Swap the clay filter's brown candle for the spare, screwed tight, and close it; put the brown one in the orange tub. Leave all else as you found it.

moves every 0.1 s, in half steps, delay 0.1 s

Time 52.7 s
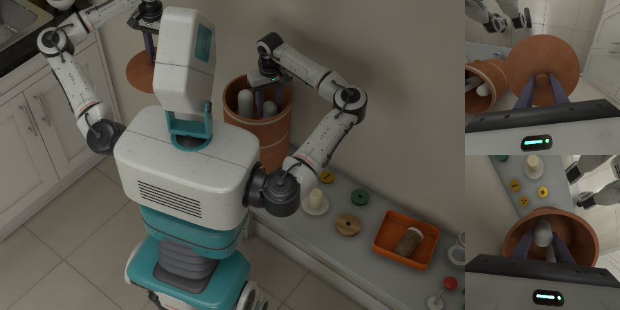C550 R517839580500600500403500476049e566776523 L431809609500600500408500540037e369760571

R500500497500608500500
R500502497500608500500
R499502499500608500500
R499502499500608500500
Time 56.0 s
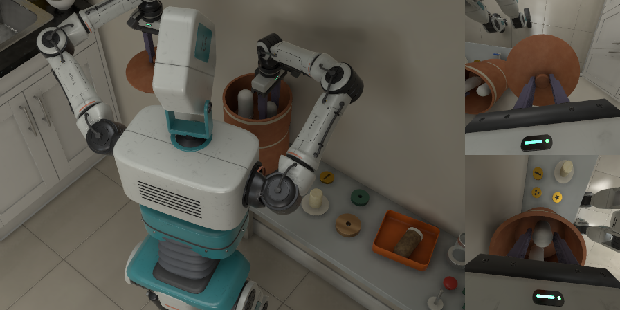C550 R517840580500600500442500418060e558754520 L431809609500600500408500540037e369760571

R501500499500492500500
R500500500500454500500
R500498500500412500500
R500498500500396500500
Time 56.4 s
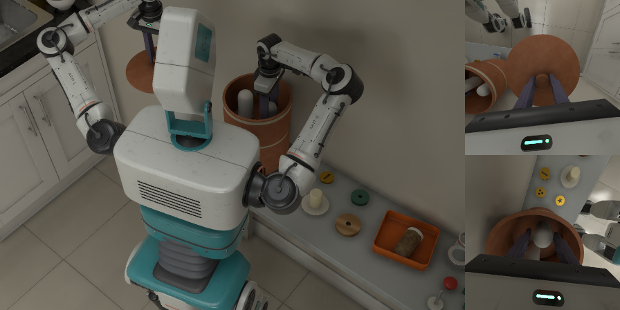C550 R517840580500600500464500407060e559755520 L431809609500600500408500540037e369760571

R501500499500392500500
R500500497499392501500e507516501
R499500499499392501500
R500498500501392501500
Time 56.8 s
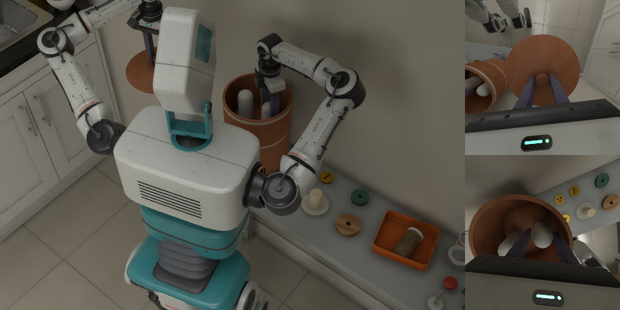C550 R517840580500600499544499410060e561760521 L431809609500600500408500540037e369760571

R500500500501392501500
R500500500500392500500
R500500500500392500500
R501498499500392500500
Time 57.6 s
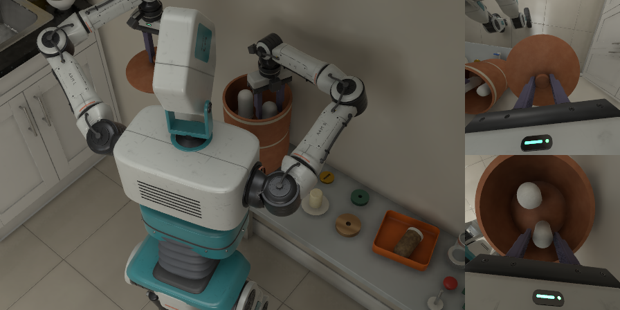C550 R517840580500600500586500552060e564767522 L431809609500600500408500540037e369760571

R500498500499392501500
R501500499500392500500
R500500497500392500500
R500500497500390500500e501508501
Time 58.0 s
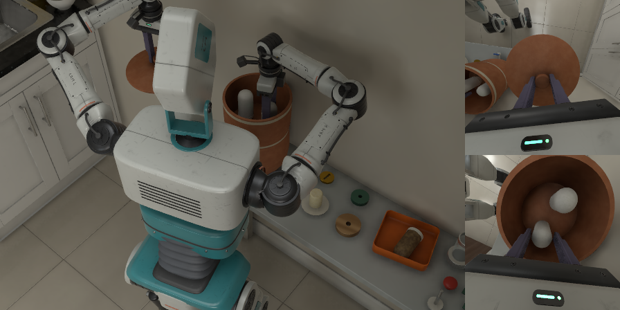C550 R517840580500600500520500598060e565771522 L431809609500600500408500540037e369760571

R500498500500392500500
R500498500500392500500
R500500500499392501500
R500500500499392501500
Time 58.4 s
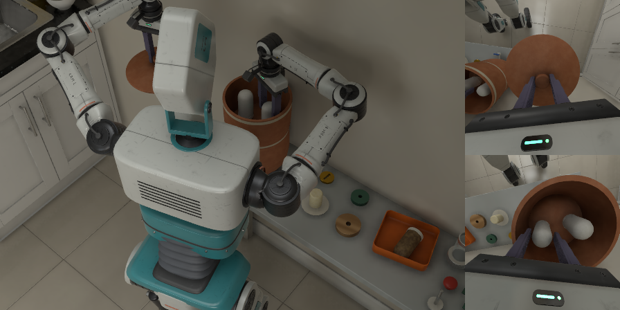C550 R517840580500600500441500580060e565773522 L431809609500600500408500540037e369760571

R500500500500392500500
R500500497500392500500e500502500
R500500497500392500500
R500498500500392500500
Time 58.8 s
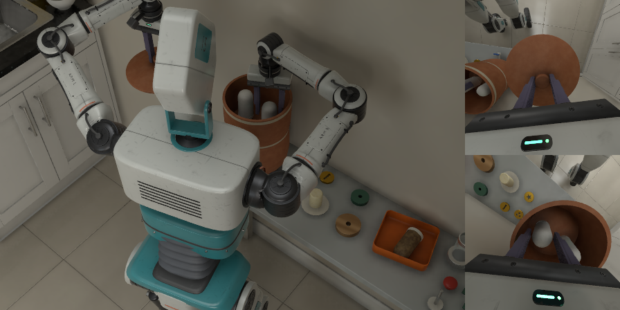C550 R517840580500600500401500511060e565775523 L431809609500600500408500540037e369760571

R500500500500398500500
R500500500500436500500
hold
hold
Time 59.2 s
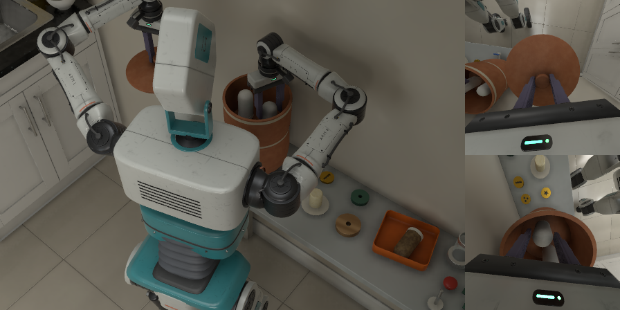C550 R517840580500600499412500453060e565777523 L431809609500600500408500540037e369760571

hold
R501500499500500500460
R501500499501500501460
R499500499501500501460
R499500499500500500500
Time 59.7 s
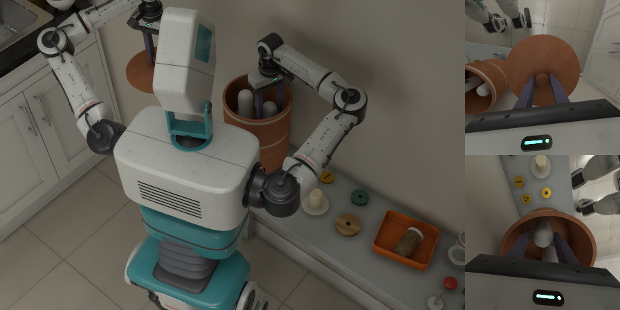C550 R517840580500600500412500453052e566777523 L431809609500600500408500540037e369760571

R500498500500500500460
R500498500500500500490
R500498500500526500490
R500500500500570500490
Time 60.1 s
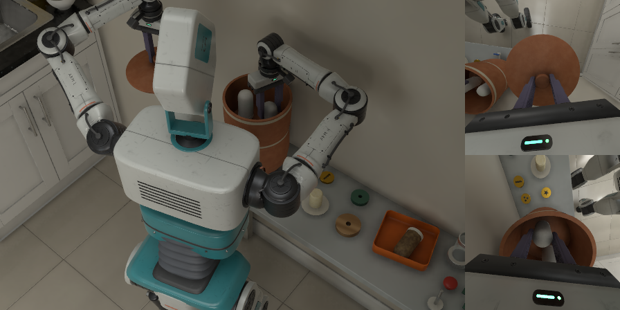C550 R517840580500600500410500455049e566777523 L431809609500600500408500540037e369760571

R500500500499598499500
R500500500499606499500e497488500
R500500500500608500500
R500500500500610500500
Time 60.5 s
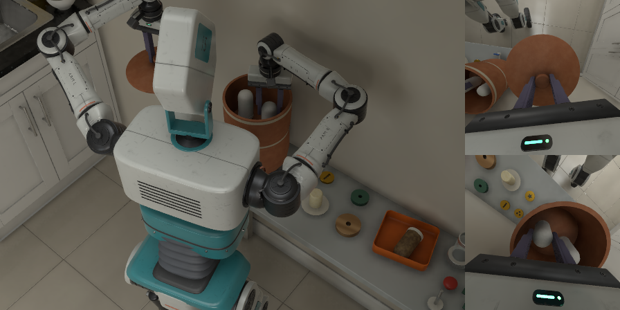C550 R517840580500600500404500527049e566775523 L431809609500600500408500540037e369760571

R499500499499610499500
R499500499499608499500e494484500
R499500499499608499500
R499500499499608499500 L500494500
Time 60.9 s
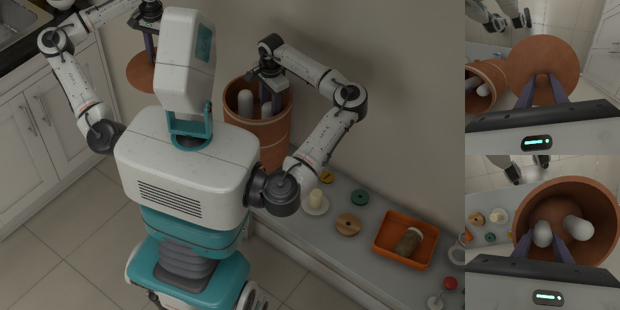C550 R517840580500600500455500589049e566773522 L431809609500600500408500540037e369760571

R497500500499608499500
R497500500499608499500
R499500501499608499500
R499500501500608500500e493480499
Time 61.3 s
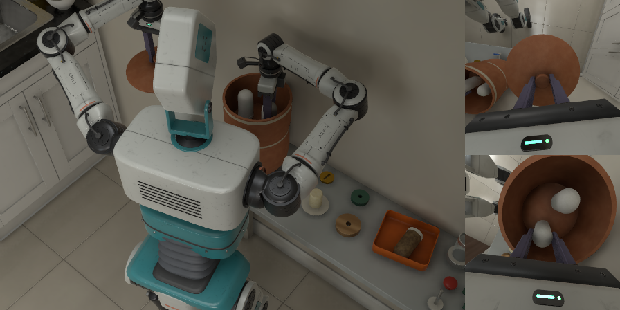C550 R517840580500600500545500589049e565770522 L431809609500600500408500540037e369760571

R499500501500610500500
R499500501500610500500
R499500501500608500500
R499500501500608500500
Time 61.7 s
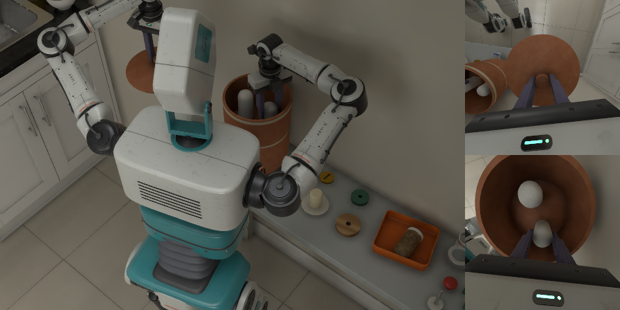C550 R517840580500600500593500536049e564767521 L431809609500600500408500540037e369760571

R499500501500608500500
R499500501500608500500
R499500501500610500500e490478499
R499500501500610500500
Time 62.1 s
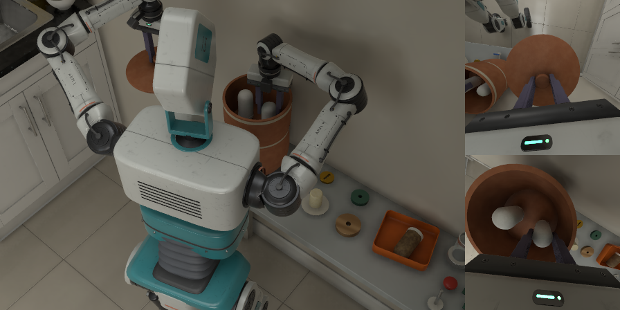C550 R517840580500600500590500456049e563765521 L431809609500600500408500540037e369760571

R499500501500608500500
R501500501500608500500
R500500500500608500500
R500500500500608500500
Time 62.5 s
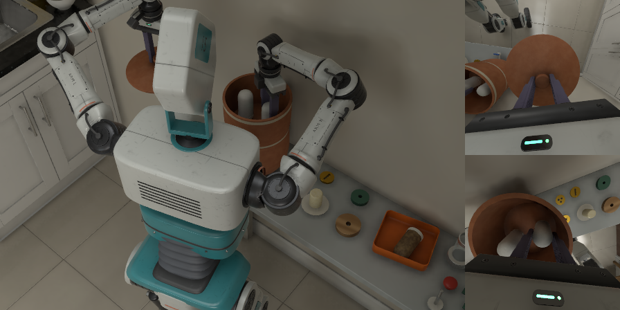C550 R517840580500600500528500404049e561760520 L431809609500600500408500540037e369760571

R500500500500610500500
R500500500499610499500
R500500500499584499500e484478499
R500500500500538500500
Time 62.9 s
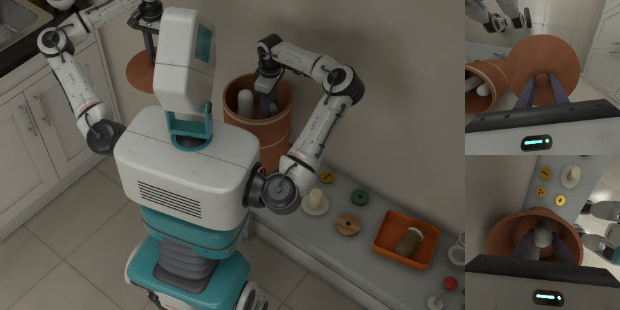C550 R517840580500600500450500414049e559756520 L431809609500600500408500540037e369760571

R500500500499510499500
hold
hold
R500500500500498500511
hold
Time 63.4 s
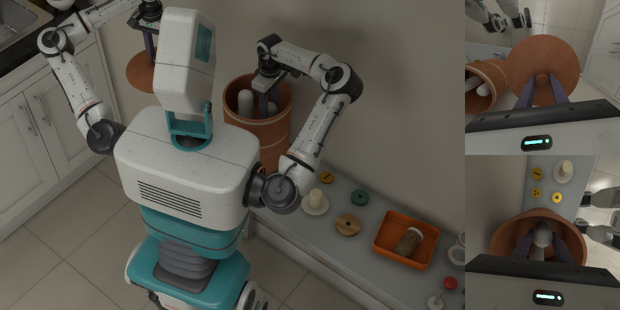C550 R517840580500600500442500419049e558754520 L431809609500600500408500540037e369760571

hold
hold
hold
hold
